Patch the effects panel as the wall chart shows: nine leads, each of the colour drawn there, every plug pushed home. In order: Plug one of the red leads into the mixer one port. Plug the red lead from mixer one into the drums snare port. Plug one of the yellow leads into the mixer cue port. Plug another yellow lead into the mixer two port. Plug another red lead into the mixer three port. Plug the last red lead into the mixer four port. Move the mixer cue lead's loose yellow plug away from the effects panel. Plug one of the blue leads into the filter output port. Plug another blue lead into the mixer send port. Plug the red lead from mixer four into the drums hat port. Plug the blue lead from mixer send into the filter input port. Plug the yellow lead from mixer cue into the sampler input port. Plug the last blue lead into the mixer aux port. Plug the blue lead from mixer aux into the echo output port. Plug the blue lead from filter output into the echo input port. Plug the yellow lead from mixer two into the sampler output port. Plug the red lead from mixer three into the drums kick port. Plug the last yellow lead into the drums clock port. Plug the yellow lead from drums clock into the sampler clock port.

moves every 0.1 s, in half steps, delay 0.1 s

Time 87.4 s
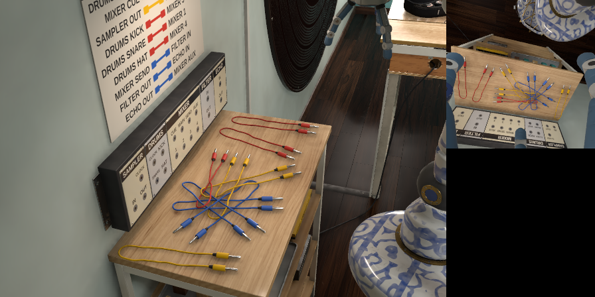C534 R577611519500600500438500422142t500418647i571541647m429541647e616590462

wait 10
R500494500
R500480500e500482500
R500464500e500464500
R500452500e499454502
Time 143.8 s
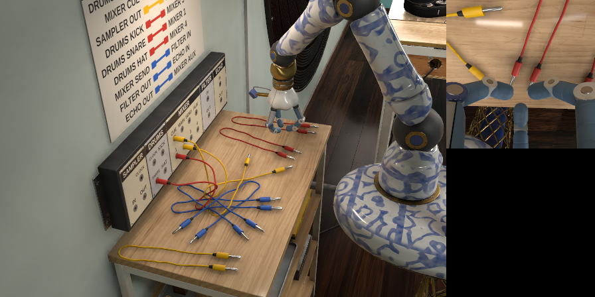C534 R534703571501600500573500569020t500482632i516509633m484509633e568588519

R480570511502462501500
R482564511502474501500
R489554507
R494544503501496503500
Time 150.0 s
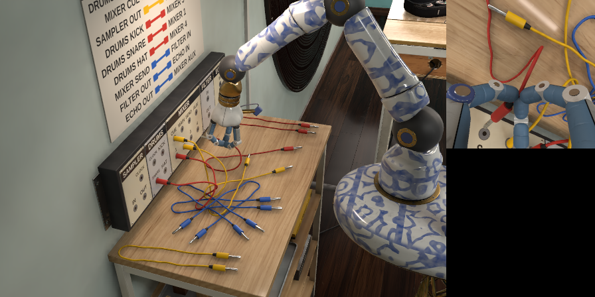C534 R491701554486599505471501404000t500489633i507504632m496503633e565595534

hold
hold
Ri495497497m505496496
R497498501499498497500
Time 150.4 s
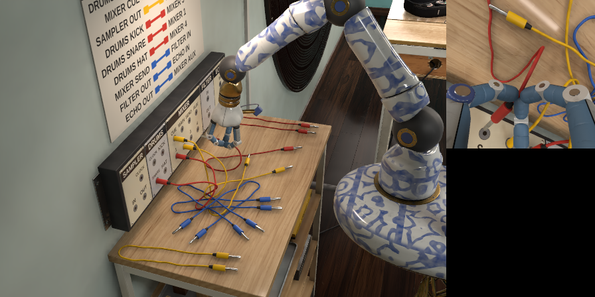C534 R491701554486599505471501404001t500489633i507504633m496504633e566595534

R490498501498494492500
R481500505495492488500
R473500508496490486500
R472500509497490489500
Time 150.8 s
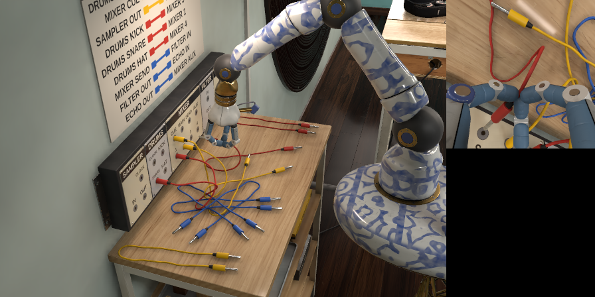C534 R489701554491599503475501403001t500489633i507504633m496504633e563598535

R475500507
R480500507501498503500
R482500508504496509500
R482500508507492516500
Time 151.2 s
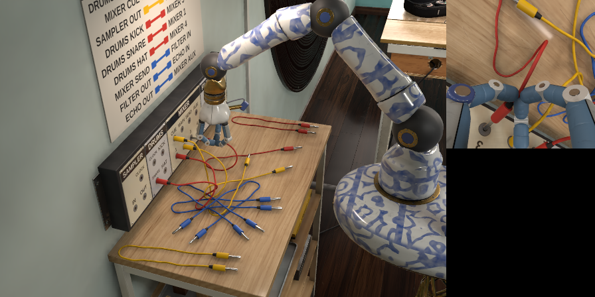C534 R484701556495600502479501402001t500489633i507504633m496504633e558603537

R480502507510490519500
R477500508508492518500
R475498511505496512500t500505497i494496496
R475500511503498506500t500505496i493496495m506495494
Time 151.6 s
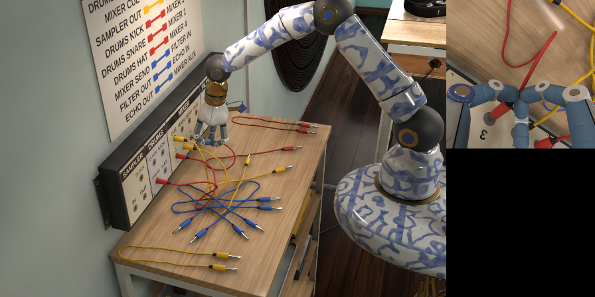C534 R480701557483598506485504401001t500489633i507504633m496504633e559602537

R472500512t500506496i492495495m507494494
R472500512i491495494m507493494
R476500509t500507495i490494493m508493492
R482498508m508492492
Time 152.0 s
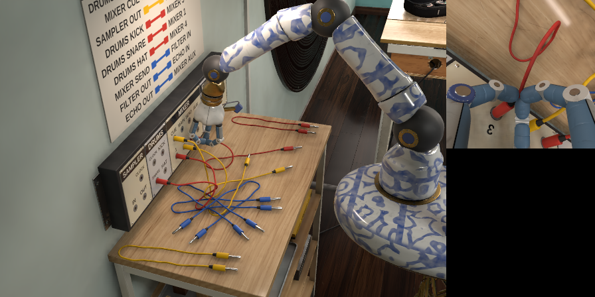C534 R476702559481598508485505401001t500489633i507504632m497505633e558603538

hold
hold
hold
hold
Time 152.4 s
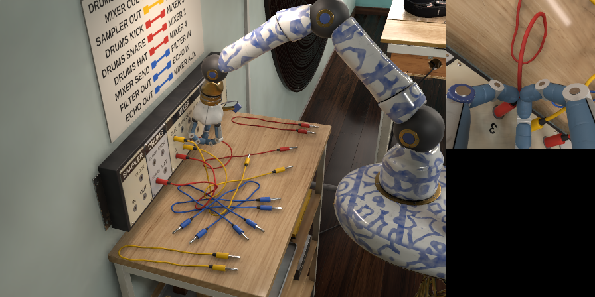C534 R476701559481598508485505401001t500489632i509503632m499506632e557604538

R492500502t500506496i490497494m506493493
R497500501t500501498i496500497m499497497
R498500499t500495500i503504500m491502500
R498498499t500493501i506506501m487504501
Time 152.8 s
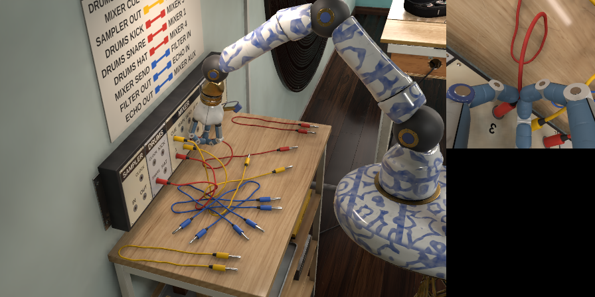C534 R476702559480598508485505401003t500489632i509503632m498507632e558603538

R504492498t500494501i506506501m487504501
R511488497t500497500i505504500m492501500
R516478495i502502500m497500500
R522472494498502499500i501500500
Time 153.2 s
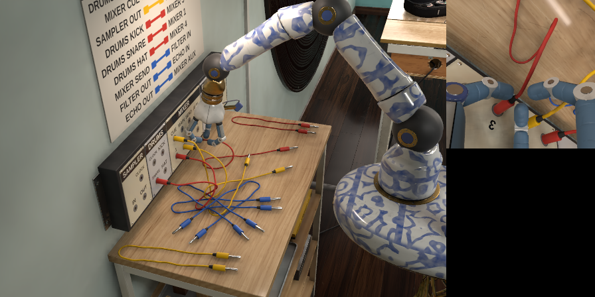C534 R477700559480598508485505401020t500482633i516509632m484509632e559602537

R542468494498510499500i499499500
R566466496499524497500
R580472504498546496500
R584482513496566495500
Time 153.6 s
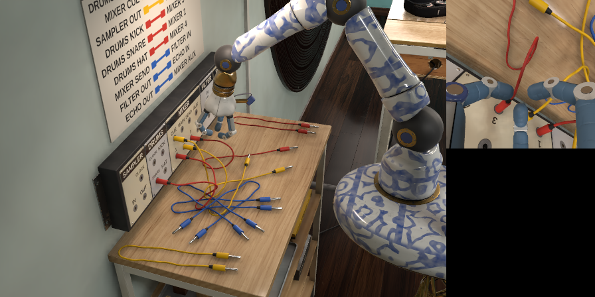C534 R487693558482598509474505404020t500482632i515509632m484509632e566595534

R585490525496584495500
R583494531495594493500
R580498537494598494500
R577500542493600496500
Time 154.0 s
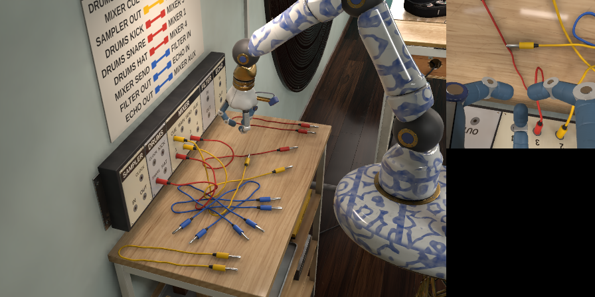C534 R505691563492599514424503435020t500482632i515509632m484509632e573588527

R578500544493600496500
R576502548494600499500
R574504551494598499500
R573506553493598501500
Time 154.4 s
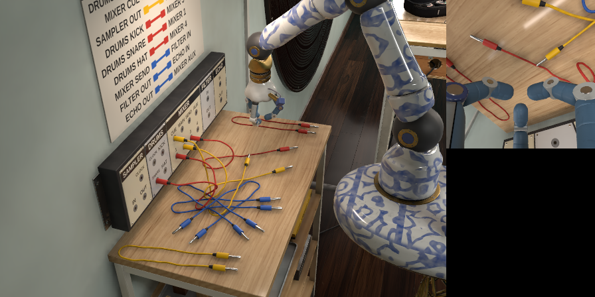C534 R521692573502599511400502502020t500482632i515509632m484509632e575586526

R571506554495598502500
R570506556496598502500
R569508557498598503500
R568510559497598505500
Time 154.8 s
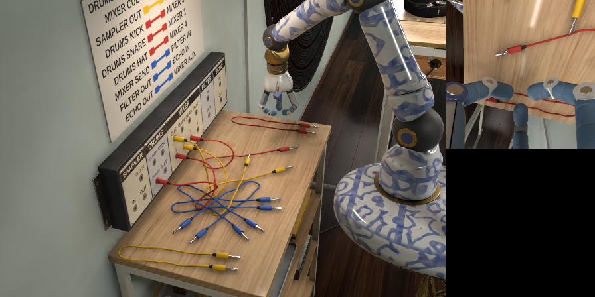C534 R535693584505600504425501566020t500482632i515509632m484509632e577587529

R567510561499598506500
R565512560499596506500
R555514552500588504500
R544514544502576504500
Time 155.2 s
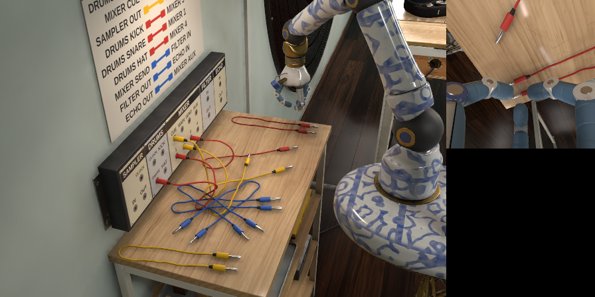C534 R549695597502600499486501599020t500482632i515509632m484509632e578589534

R529512530502554504500e505508516
R516510516502534501500e505506512
R508506507502516501500
hold
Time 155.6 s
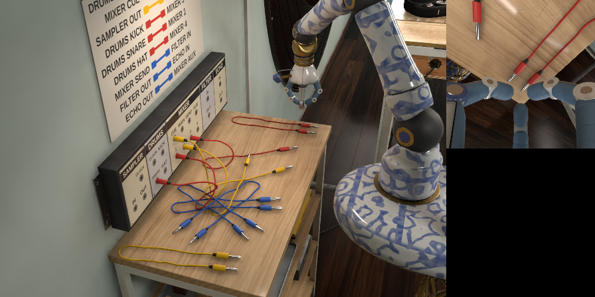C534 R554698602500600500521500598020t500482632i515509632m484509632e578591538

hold
R496512502
R490530506
R484552512500502500500
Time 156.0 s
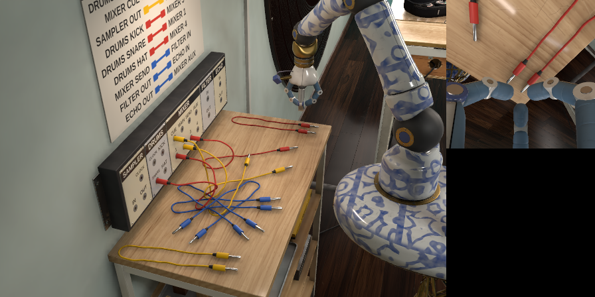C534 R554700602500600500522500598020t500482632i515509632m484509632e578591539

R480568514
R480578511500502500500
R482576511
R487566506
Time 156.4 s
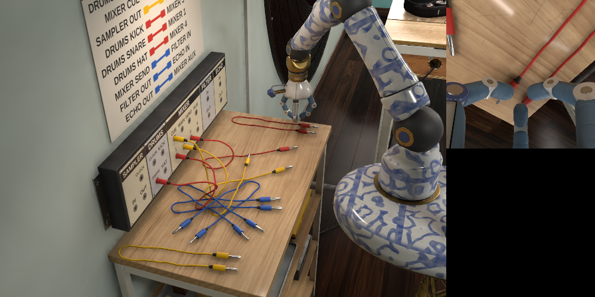C534 R550714605500600499523500597020t500482632i515509632m484509632e573599546

R493554505
R496538502502502501500
R499524502
R500510500
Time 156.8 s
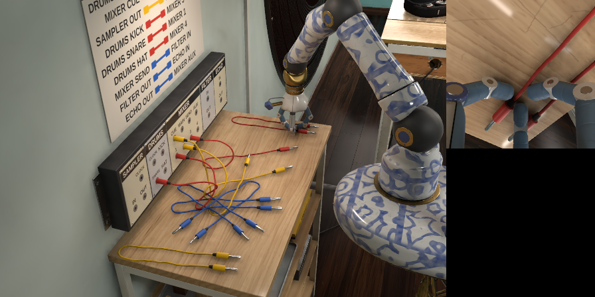C534 R548724606500600500524500597020t500482632i515509632m484509632e569606551

hold
hold
Rt500504500i496498500m504498500
R501504498
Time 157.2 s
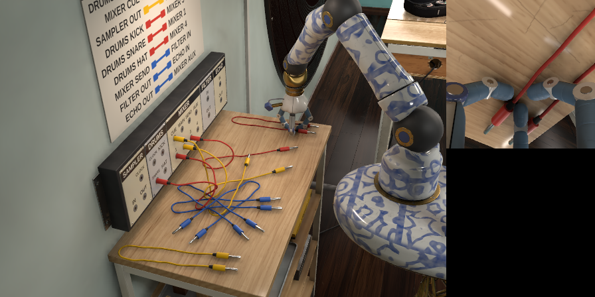C534 R548725606500600500524500597019t500482632i515509632m485509632e569606551

Rt500504500m504498500
Rt500503501i496498501m503498501
R500502500t500503501m503498501
Rt500504501i496498501m503498501
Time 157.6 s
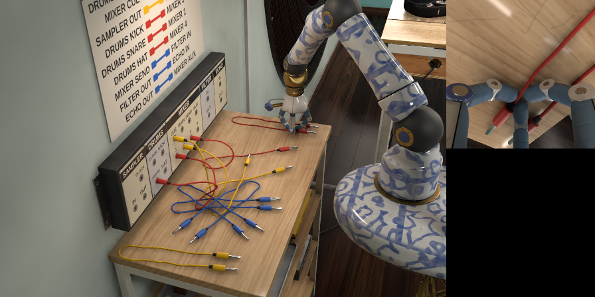C534 R548725606500600500524500597009t500487632i511506632m489507632e569606551

Rt500504500i496497500m504497500
R500502500t500505500i495497500m504497500
R500498500t500500499m505497499
R501490498t500500499i499499499m505496499
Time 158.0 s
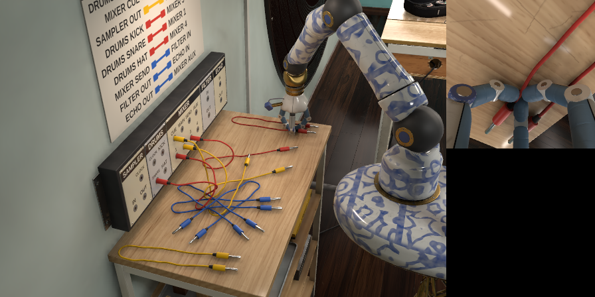C534 R548724606500600500524500597005t500489634i509505634m491506634e569606551

R501476498m506496498
R500462500m505496499
R500462500m506496499
R500472500t500503498i497498498m503498497
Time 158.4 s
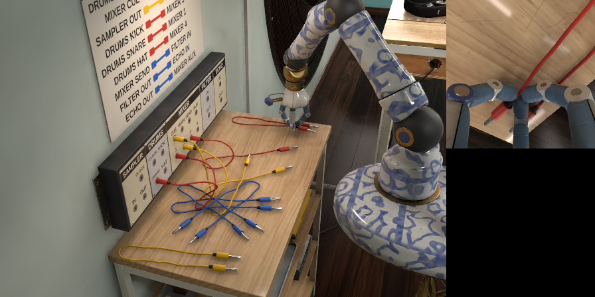C534 R548719606500600500524500597004t500487634i509505633m495503634e570603549

R500484500t500506496i494496496m506497494
hold
Rt500505497
Rm504496496
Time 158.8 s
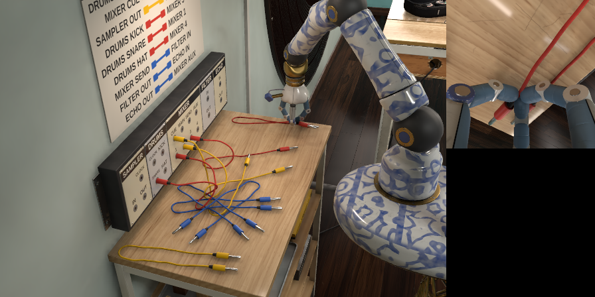C534 R548716606500600500524500597001t500488633i507504633m496504633e570602548

hold
hold
hold
hold
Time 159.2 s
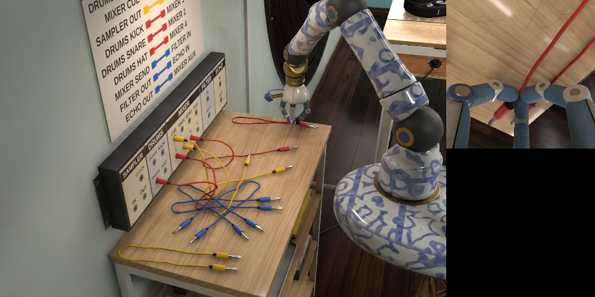C534 R548716606500600500524500597001t500488633i507504633m496504633e570602548

R491496500500496500500
R480492498500490500500
R464484491499472497500
R452478480499452497500
R445474467500428496500
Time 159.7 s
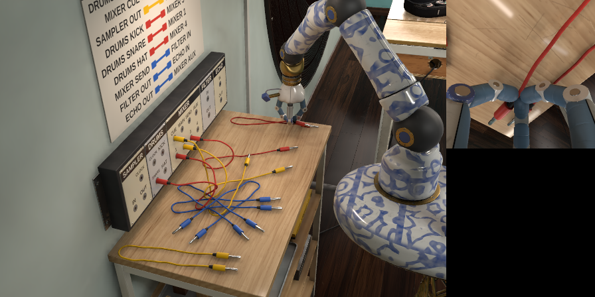C534 R544715605500600500515500599001t500488633i507504633m496504633e569602547

R444474457500412496500t500505497i495497496m505496495
R446474449500402496500t500506496i494496495m506495494
R449474444500396496500t500507496i493496495m507495494
R451474440503396495500i492495494m508494493
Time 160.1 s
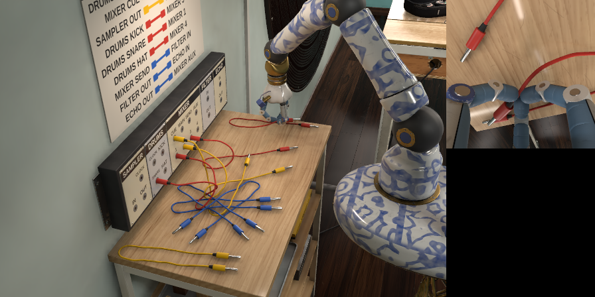C534 R533710597503600502457500590001t500488633i507504632m496503633e569599542

R452476438503396495500t500508495i491495493m509494492
R454478439505396496500i491494493
R455478438504396498500
R455480438504396500500
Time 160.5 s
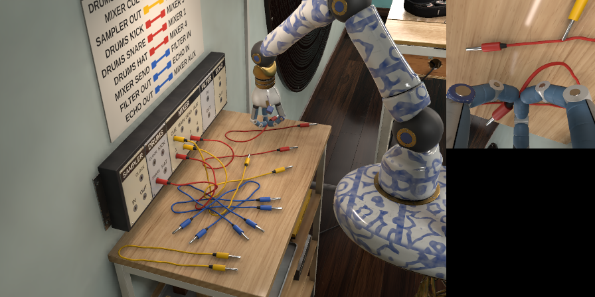C534 R523705584504600508407501536000t500489633i507505632m496503633e570594536

R455482438504396500500
R450482442504396500500
R447486444503396502500
R440492456504398505500
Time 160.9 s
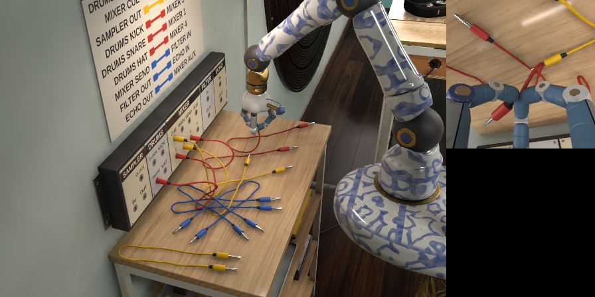C534 R514701571497599512407501462000t500489633i507504632m496503633e573590532

R436498471504402505500
R440504489502414504500
R448508503502432505500
R465508510500458504500
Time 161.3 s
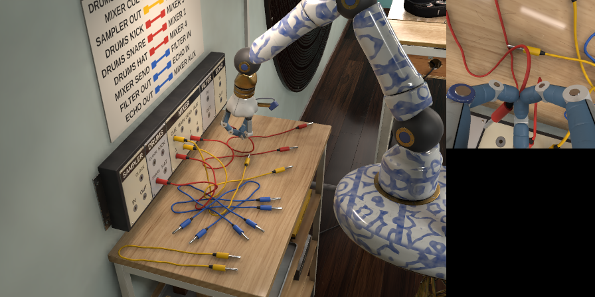C534 R501700565487599509453502412000t500489633i507504632m496503633e572593536

R479506509501478503500
R489502503t500507496i492495495m508494494
Rt500505497i495497497m505496496
Rt500504497i496497497
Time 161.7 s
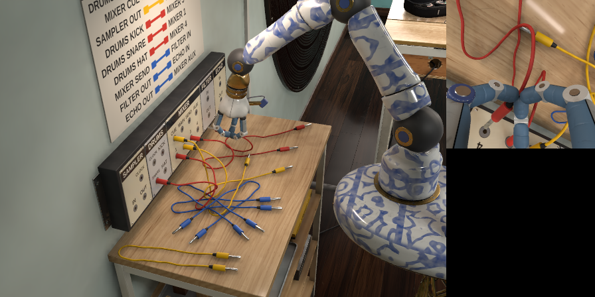C534 R495701566484599506473501404000t500489633i507504632m496503633e570596540

hold
hold
hold
R497500501499498497500
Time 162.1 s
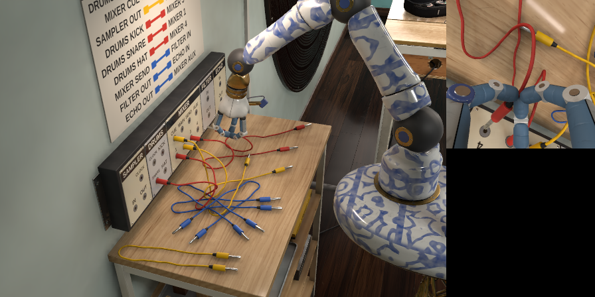C534 R495701566484598506473501404000t500488633i507504632m496503633e570596540

R492500502498496495500
R485500503496494491500
R480500503496492486500
R479502504497492489500
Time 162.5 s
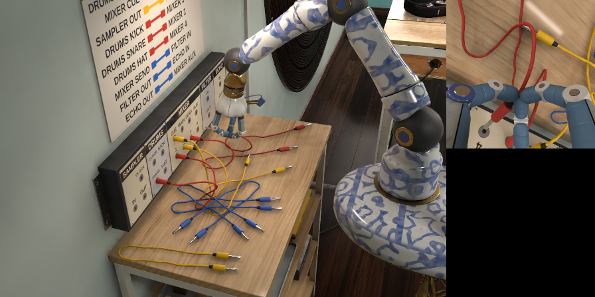C534 R494701566487599504475501403000t500488633i507504632m496503633e568598541

R478502506498494492500
R481500505
R482500508
R482500508503498506500t500505497
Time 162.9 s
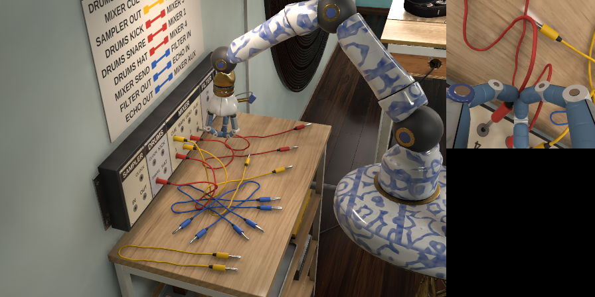C534 R489701567494600502479501402000t500488633i507504632m496503633e563604543

R480500507506494513500
R480500507509492517500
R479500509509490517500
R475500511506492513500i495497497
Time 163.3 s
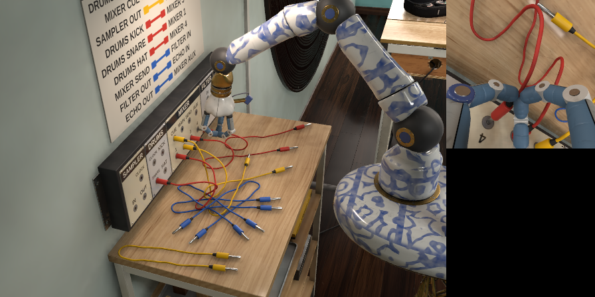C534 R486702569487599505482503402000t500489633i507504632m496503633e563604544

R476502509t500506496i494496496m506496495
R473500510i493496495m507495494
R471500511501500503500t500507496i492495495m507494494
R473500510t500507495i491495494m508493493
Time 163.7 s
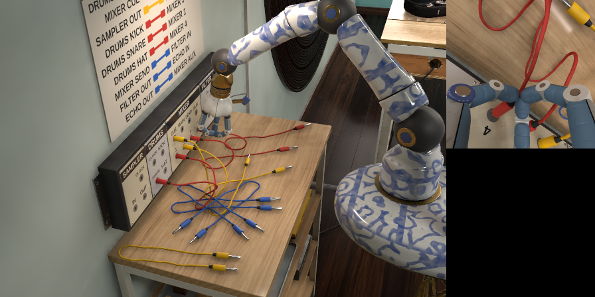C534 R482702570482598507486505401001t500489633i507505632m497504633e563604544

R479500509t500508495i490494493m509493492
hold
hold
hold
